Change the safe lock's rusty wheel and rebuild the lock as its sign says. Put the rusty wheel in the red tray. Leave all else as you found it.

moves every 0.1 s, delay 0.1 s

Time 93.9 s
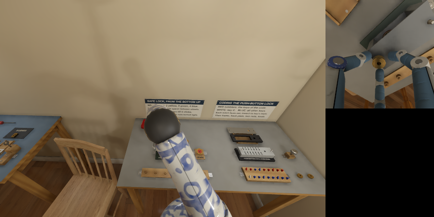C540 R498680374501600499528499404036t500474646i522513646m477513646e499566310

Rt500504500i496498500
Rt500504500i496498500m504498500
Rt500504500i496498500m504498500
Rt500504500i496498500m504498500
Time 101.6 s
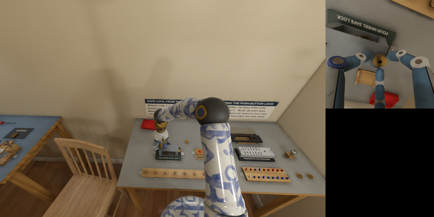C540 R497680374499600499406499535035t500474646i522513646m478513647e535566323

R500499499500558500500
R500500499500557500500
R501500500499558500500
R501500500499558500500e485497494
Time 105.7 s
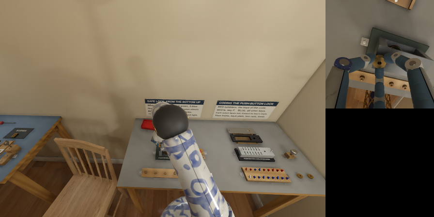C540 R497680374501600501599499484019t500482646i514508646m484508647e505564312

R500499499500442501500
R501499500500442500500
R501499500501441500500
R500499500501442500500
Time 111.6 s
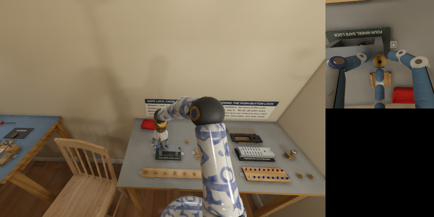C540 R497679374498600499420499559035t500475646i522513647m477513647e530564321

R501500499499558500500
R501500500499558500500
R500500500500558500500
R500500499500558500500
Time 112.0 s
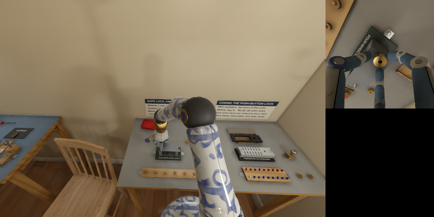C540 R497679374498600500503500600035t500475646i522513647m477513647e522562318

R500500499500558500500e484499494
R500500500499557500500
R500500500499557500500
R500500500500558499500
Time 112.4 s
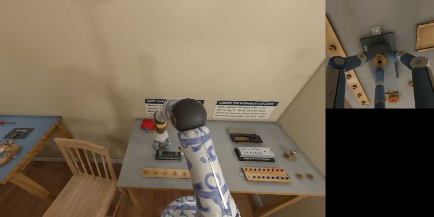C540 R497679374499600501577500564035t500475646i522513647m477513647e515562315

R500500500500557499500
R500500500500557500500
R500500500500558500500
R500500500499557500500
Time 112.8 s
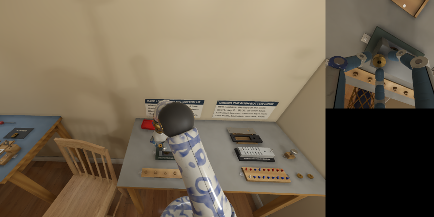C540 R497679374501600502599500483035t500475646i522513647m477513647e507563312

R500500500499558500500
R500500500500556499500
R500501499500545499500
R500502500500533500500
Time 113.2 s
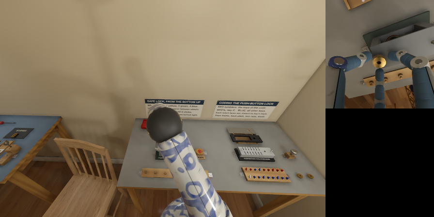C540 R497679374502600500553499415035t500475646i522513647m477513647e499566310

R501501500500518500500
hold
hold
R500500500
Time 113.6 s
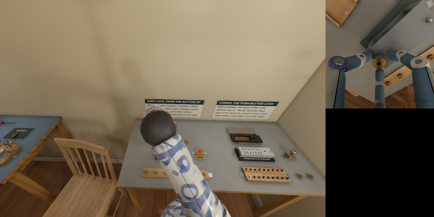C540 R498679374502600500524499403035t500475646i522513647m477513647e496567309

Rt500503500i497499500m502499500
Rt500505500i495497500m504498500
Rm504498500
Rt500505500i495497500m504498500
Rt500505500i495497500m504498500
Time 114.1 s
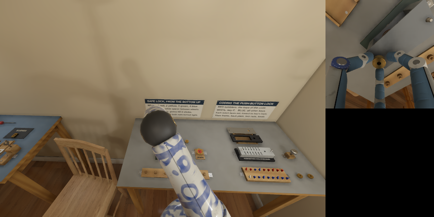C540 R497680374502600500525499403028t500479646i519511647m480511647e496567309

Rt500505500i495497500m504498500
Rt500499500i495497500m505497500
Rt500507496i491495495m509495495
Rt500515493i483490489m517490490
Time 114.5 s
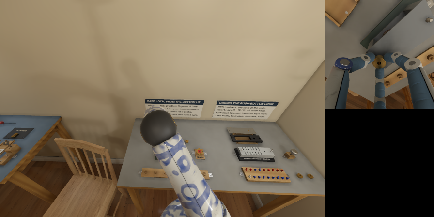C540 R497679374502600500525499403022t500481647i515509648m483510648e496567309

Rt500521489i476486483m523486484
R500499500500498500500i478486484
R500499500500488500500
R500499500500476500500i479486485
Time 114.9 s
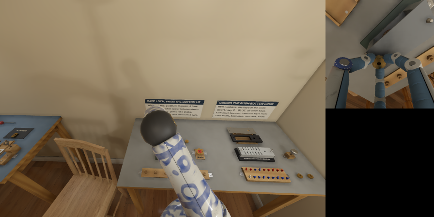C540 R498680374502600500528499404018t500482646i513509646m485509646e496567309

R500499500500461500500
R500499500500449500500
R500499499500444500500
R500499499500444501500
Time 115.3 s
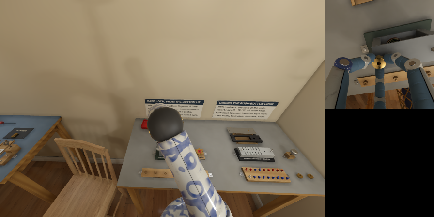C540 R497680374502600501571499430018t500482646i513509646m485509646e501565311

R500499499500443501500
R500499499500442500500
R500499499501443500500t500519490i479485485m521486486
R501498499500443500500
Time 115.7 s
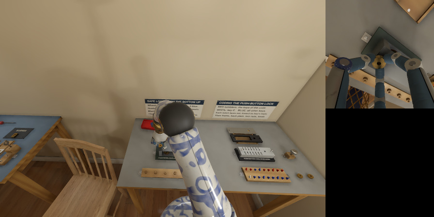C540 R497680374501600502599499517018t500482646i513509646m485509646e508563313

R501498499500443500500e523498507
R501499499500442500500
R501498499500444500500
R501498499500444500500i480484485
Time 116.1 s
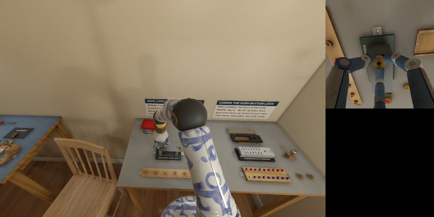C540 R497680374499600502561499579018t500482646i513509646m485509646e517562316

R502498499500443500500
R502498499500442500500
R502498499500443500500
R502498500500443500500
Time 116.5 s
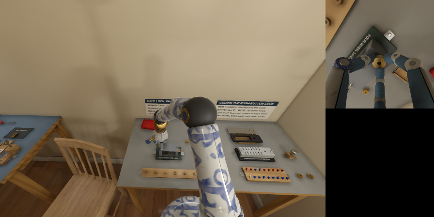C540 R497680374499600500473499596018t500482646i514508646m485509646e525563319

R502498500500443500500
R502498500500443500500
R502498500500443500500
R502498500501443500500
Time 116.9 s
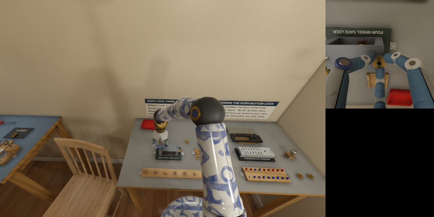C540 R497680374499600499410500544018t500482646i514508646m485509646e532565322

R502498501501443500500i479484485m520485487
R502498501500443500500
R502498501500443500500
R501498501501443500500
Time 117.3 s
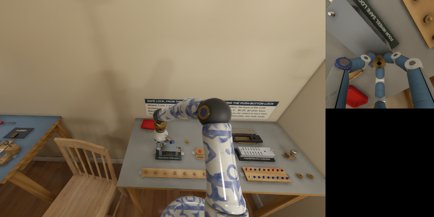C540 R497680374500600498407499462018t500482646i514508646m485509646e538568324

R501499501501443500500e518510507
R501500501500443500500
R501500501500442500500
R501500500501443500500i479484485m519484487
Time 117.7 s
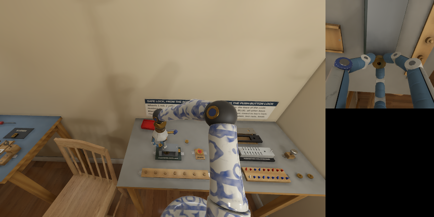C540 R497680374501600499457499410018t500482646i514508646m485510646e545572327

R501500500501444500500
R500501500500445500500
R500500500500455500500
R500500500500468500500
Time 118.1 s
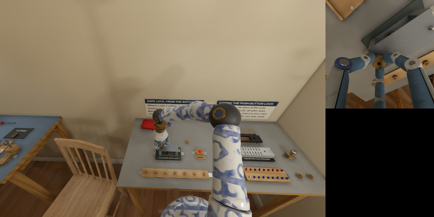C540 R497680374502600500546499411018t500482646i514508646m485509646e550576329

R500500500500482500500
hold
hold
hold
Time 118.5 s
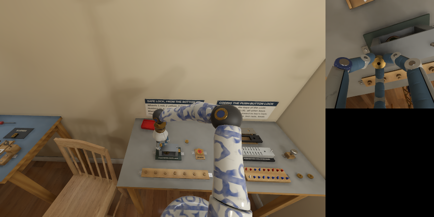C540 R497679374502600500565499424018t500482646i514508646m485509646e552578330

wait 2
R500499499i481484486
R500498499
R500496500
R500496500
hold
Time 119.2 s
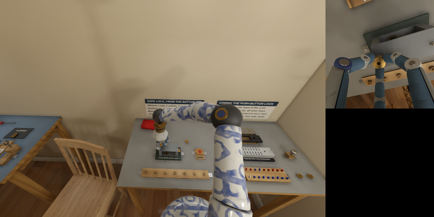C540 R497679374502600500564499423018t500482646i514507646m485509646e552578329

hold
hold
R499494500m518484487
R496488499
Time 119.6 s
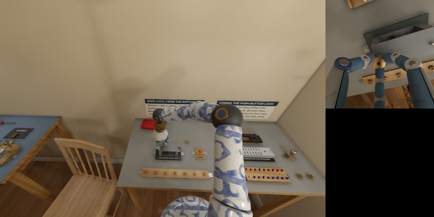C540 R497678374502600500564499423018t500482646i514507646m485509646e552577329

R488487497
R478489496
R465494494
R458498493
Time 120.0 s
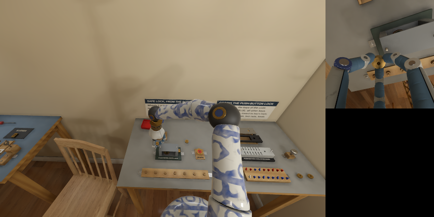C540 R491673373502600500564499423018t500482646i514507646m484508646e549576329

R460502493e474510507
R468506494
R480516496
R488525498
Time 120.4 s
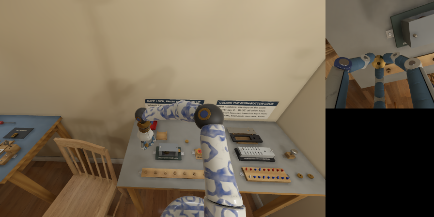C540 R476674370502600500564499423018t500482646i514507646m484508646e538579331

R495536499500500501500
R499543500
R500540500
R500530500
